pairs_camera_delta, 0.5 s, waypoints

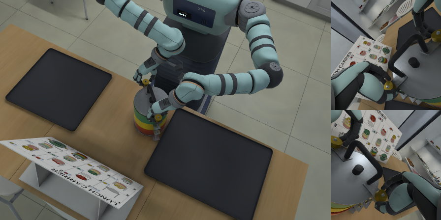R -75 -111 1143, -8 49 87, -93 27 -24, 26, tips 13 20 104, 20 59 105, 5 59 105. L -25 23 1069, -8 49 87, 95 -22 21, 24, tips 18 -22 104, 20 -58 105, 4 -60 105. Base. Camera 1125, 8 -49 -87

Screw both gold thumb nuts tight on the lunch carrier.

R: position x=-1 y=+0 z=-1 rotation rx=+1.5 ry=-11.4 rz=-20.1 grip=+1 thumb thumb_x=+0 thumb_y=+0 thumb_z=+0 index index_x=+0 index_y=+0 index_z=+0 middle middle_x=+0 middle_y=-1 middle_z=+0 | L: position x=+0 y=+1 z=-1 rotation rx=+1.5 ry=-7.7 rz=-13.5 grip=+2 thumb thumb_x=-4 thumb_y=+2 thumb_z=+1 index index_x=+0 index_y=+0 index_z=+0 middle middle_x=+1 middle_y=+1 middle_z=+0 | base forward=+0 left=+0 turn_left=+0.0
